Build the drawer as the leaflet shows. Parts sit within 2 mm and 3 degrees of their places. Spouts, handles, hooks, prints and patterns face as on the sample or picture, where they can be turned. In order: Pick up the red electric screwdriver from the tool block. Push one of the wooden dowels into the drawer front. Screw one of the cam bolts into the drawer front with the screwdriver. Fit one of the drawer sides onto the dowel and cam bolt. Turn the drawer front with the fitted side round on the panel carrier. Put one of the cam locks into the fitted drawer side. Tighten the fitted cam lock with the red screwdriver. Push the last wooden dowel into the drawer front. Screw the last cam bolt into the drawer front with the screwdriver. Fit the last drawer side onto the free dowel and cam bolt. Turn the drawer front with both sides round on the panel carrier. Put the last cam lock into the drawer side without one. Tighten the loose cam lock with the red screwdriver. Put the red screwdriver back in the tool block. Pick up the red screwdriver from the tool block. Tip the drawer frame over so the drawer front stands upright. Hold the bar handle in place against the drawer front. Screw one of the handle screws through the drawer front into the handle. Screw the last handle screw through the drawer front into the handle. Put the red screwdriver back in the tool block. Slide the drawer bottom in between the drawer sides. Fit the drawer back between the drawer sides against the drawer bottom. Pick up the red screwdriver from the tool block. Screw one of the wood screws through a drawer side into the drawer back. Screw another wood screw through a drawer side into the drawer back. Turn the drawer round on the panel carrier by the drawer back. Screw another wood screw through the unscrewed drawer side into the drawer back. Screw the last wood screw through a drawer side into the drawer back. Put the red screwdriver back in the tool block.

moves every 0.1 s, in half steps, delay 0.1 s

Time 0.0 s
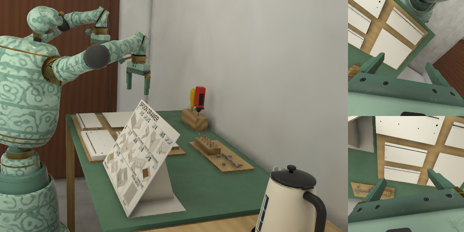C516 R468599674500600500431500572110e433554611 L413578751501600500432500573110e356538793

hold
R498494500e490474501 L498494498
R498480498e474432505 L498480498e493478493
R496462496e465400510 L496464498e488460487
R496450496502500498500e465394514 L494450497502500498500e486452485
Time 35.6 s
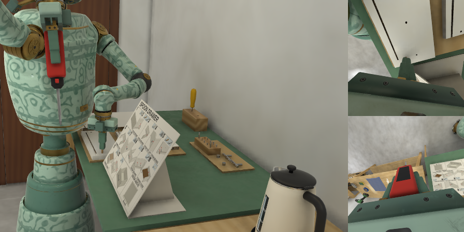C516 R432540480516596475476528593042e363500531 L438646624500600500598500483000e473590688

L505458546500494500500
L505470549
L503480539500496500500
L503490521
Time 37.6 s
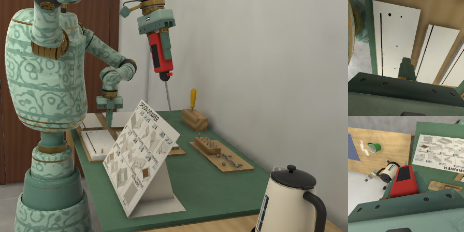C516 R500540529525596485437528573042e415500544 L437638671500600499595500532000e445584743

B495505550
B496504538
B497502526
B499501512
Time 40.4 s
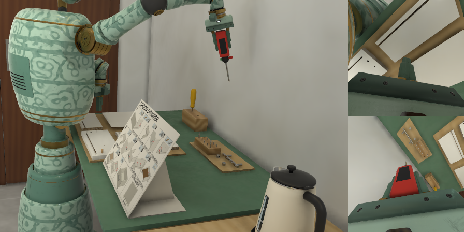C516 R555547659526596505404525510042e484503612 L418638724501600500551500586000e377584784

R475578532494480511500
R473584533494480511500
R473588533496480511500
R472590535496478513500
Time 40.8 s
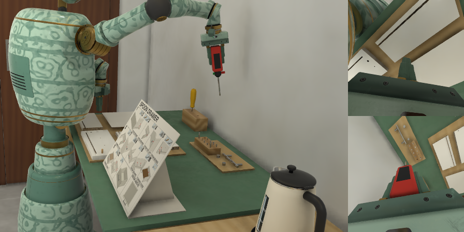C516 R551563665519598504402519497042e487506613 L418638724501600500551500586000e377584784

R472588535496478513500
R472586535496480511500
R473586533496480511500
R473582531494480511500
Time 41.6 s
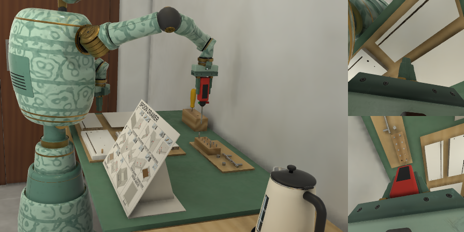C516 R541599679501600500405501468042e497517626 L418638724501600500551500586000e377584784

R494514506
hold
hold
hold
hold
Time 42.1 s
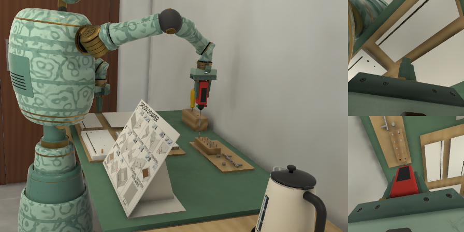C516 R540602680500600500406500466042e498518628 L418638724501600499551500586000e377584784

R502506494502498501500
R505518491504498501500
R504522493504500501500
R502518494504500501500
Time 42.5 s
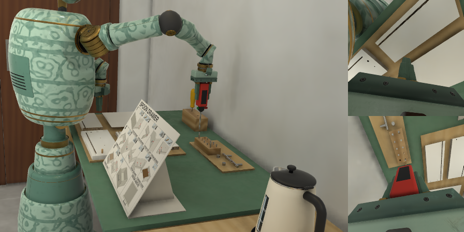C516 R541605679499600502406500465042e499520627 L418638724501600499551500586000e377584784

R501512498
R500508500500500500500
R500506500
R498504499
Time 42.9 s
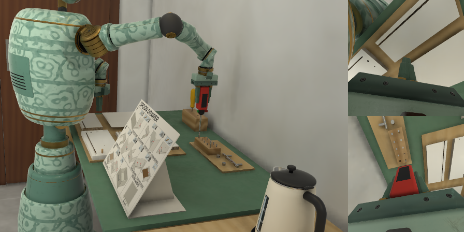C516 R541608679499600503406500465042e499522627 L418638724501600500551500586000e377584784

hold
R499506497
hold
hold
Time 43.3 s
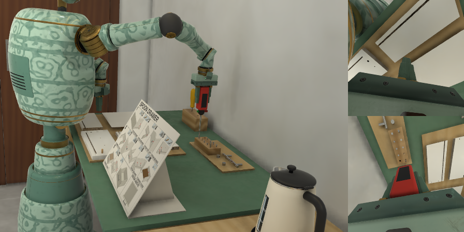C516 R541608679499600503406500465042e499522627 L418638724501600500551500586000e377584784

hold
R498498499
R498488499
R500488500
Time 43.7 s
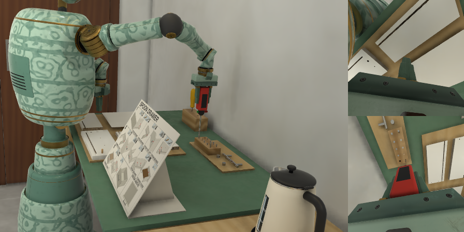C516 R541608679499600503406500465042e499522627 L418638724501600499551500586000e377584784

R499492497
R499498497
R501502498
R500504500
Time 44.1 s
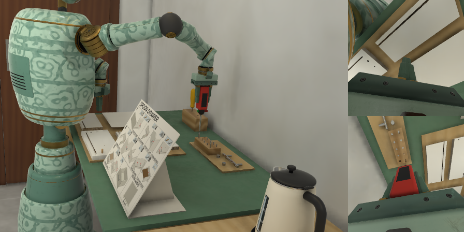C516 R541607678499600503406500465042e499522627 L418638724501600500551500586000e377584784

R498504499
R498502499
R498502499
hold
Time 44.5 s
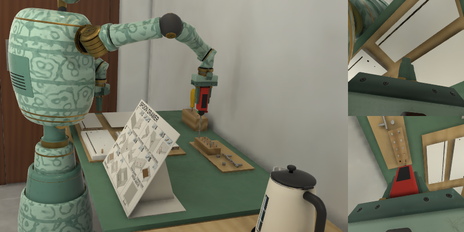C516 R541608678499600503406500465042e499522627 L418638724501600500551500586000e377584784

hold
hold
hold
R499504497
hold
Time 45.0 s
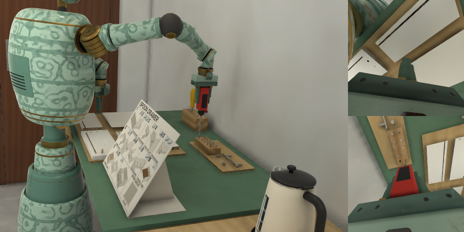C516 R541608678499600503406500465042e499522627 L418638724501600499551500586000e377584784

hold
hold
R500488500
R500472500
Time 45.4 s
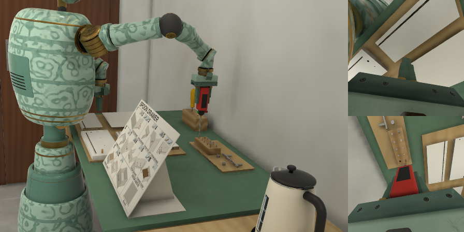C516 R541608678499600503406500465042e499522627 L418638724501600499551500586000e377584784

R500456500
R498450499
R496448505
R495450509
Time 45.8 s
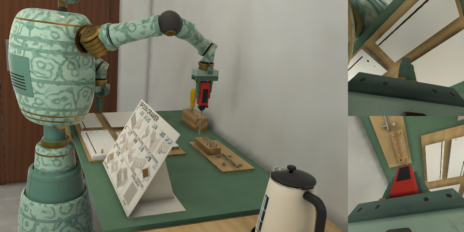C516 R541601678499600503406500465042e498520626 L418638724501600499551500586000e377584784

R494460511
R497470510
R498480506
hold
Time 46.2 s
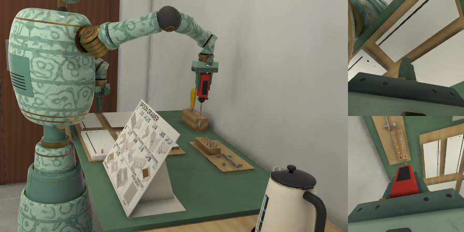C516 R540593680499600503406500465042e497516626 L418638724501600499551500586000e377584784

hold
hold
hold
R492480512503496497500
R486462525507490492500
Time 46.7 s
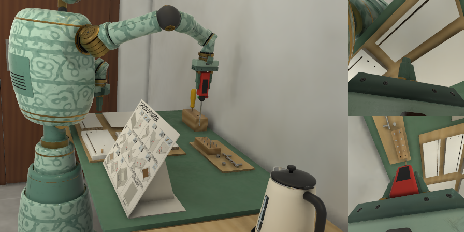C516 R541592680499600503406500465042e497515626 L418638724501600499551500586000e377584784

R480448536510486488500
R477444541512486489500
R480450536509488492500
R485462527506490494500
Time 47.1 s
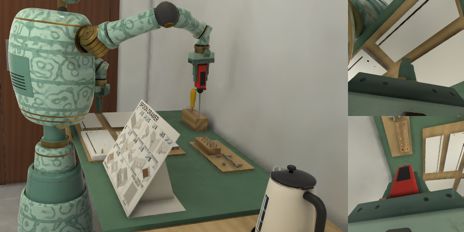C516 R537583687506599509410509458042e494512624 L418638724501600499551500586000e377584784

R494480513
R497492503
hold
hold
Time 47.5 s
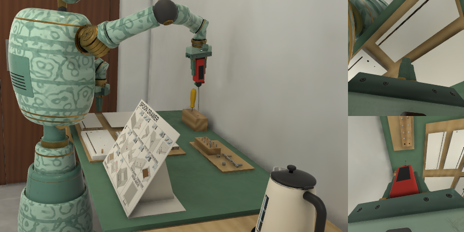C516 R535578691508599512412513454042e494510624 L418638724501600499551500586000e377584784

B499500499
B495500492
B488499478
R497494495503500499500 B479499463
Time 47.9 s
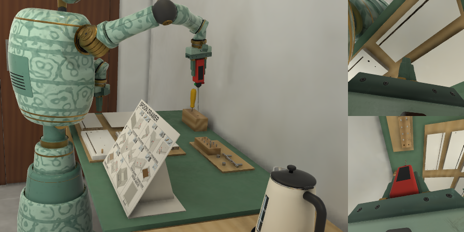C516 R535578688508599512411512455042e492510622 L418638723501600499553500585000e378584783

B471500449
B464500439
R494496499 B461500432
B459500429
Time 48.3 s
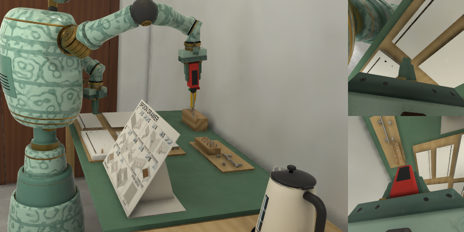C516 R525578652510599511406513470042e475510597 L415638705500600499565500576000e384584773

B460500429
B462500434
B467500442
B473500454
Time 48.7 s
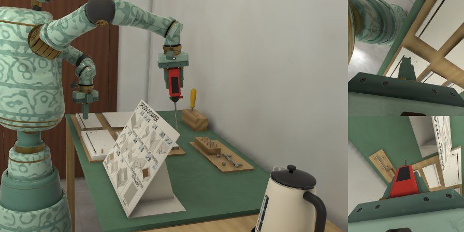C516 R504578610512599509401513490042e444510566 L407638684500600500580500561000e392584757

B481500467
B490500482
hold
hold
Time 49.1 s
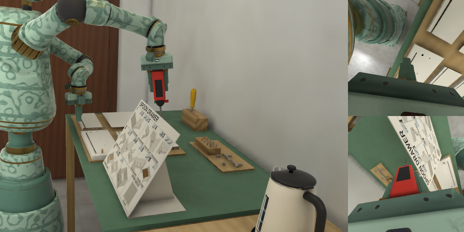C516 R492578594513599508401514498042e425510553 L402638677501600499584500554000e394584749

hold
hold
hold
hold
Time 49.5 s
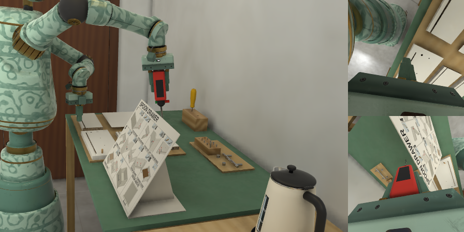C516 R493578595513599508401513498042e426510553 L403638677500600499584500554000e394584749

hold
R505496521500494500500
R509494543498488500500
R509492567496480503500
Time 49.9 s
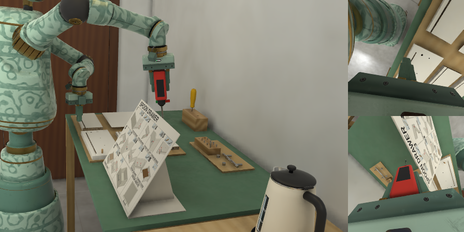C516 R494578598513599508401513495042e427510554 L403638677500600499584500554000e394584749

R501492585496474503500
R476496593496470503500
R451500591496468503500e517494530
R428502580499468504500e508500513
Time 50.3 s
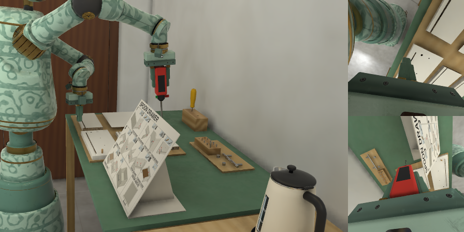C516 R492578616509599507404510476042e433506565 L403638677500600499584500554000e394584749

R414508568499470504500e501496506
R403516556499470504500
R400522544497470505500
R396530533497472505500
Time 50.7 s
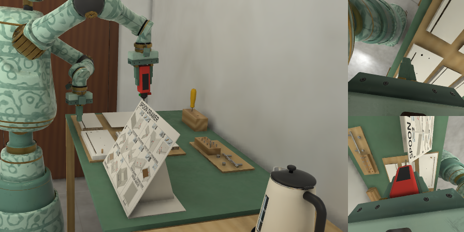C516 R474581630505600506411507454042e434505568 L403638677500600499584500554000e394584749

R396540522497472505500
R404550507497470505500
R414558493497470505500
R430562483497472505500e512532488
